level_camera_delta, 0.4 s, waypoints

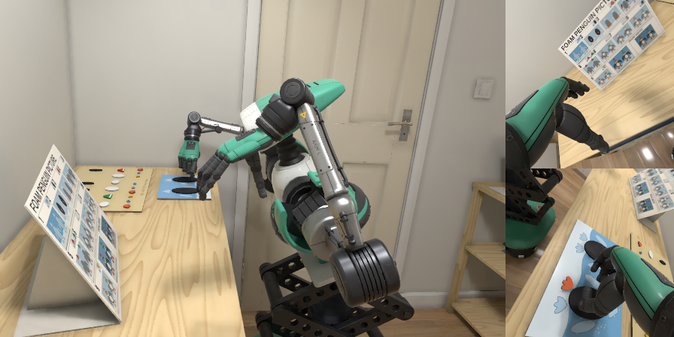R -196 524 1554, 1 100 8, 0 8 -100, 17, tips 17 25 106, 17 71 108, 7 43 74, -10 40 66, -22 39 59. L -19 288 775, -1 100 0, 99 1 13, 96, tips 15 12 123, 21 -106 124, 4 -106 125, -13 -107 122, -28 -104 102. Base. Camera 561, 2 29 96, 100 -7 0

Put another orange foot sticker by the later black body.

R418487378496491500499t500500500i500499499m500500500r500500500l500500500 L499501500500500500500
